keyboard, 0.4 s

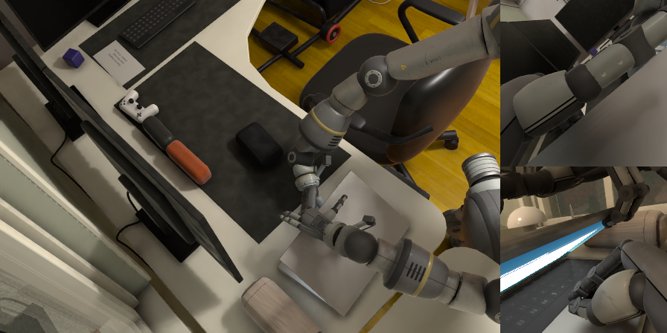R -7 1219 528, 62 52 -59, -52 -29 -80, 0, tips 12 35 104, 17 43 106, 3 41 105, -10 42 102, -18 43 91. L -67 1162 519, -35 88 31, 67 47 -57, 0, tips 104 -16 34, 16 -28 82, 4 -30 82, -11 -93 101, -30 -101 75. Camera 1252, -16 85 51, 98 18 0

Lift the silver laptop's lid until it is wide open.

R> f1 L> d3 r7 s3 j1 x1 index 1 4 -5 middle 1 3 -5
